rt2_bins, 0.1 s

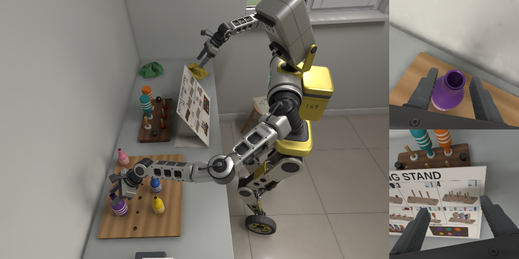R 480 -256 316, 60 25 -76, 39 -92 0, 72. L 652 543 149, 64 38 -67, 51 -86 0, 46. Base. Camera 177 882 1003, 21 -66 -73, -97 -26 -5

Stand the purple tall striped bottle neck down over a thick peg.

0 128 128 128 128 128 128 89 128 128 128 128 128 128 241 128 128 128
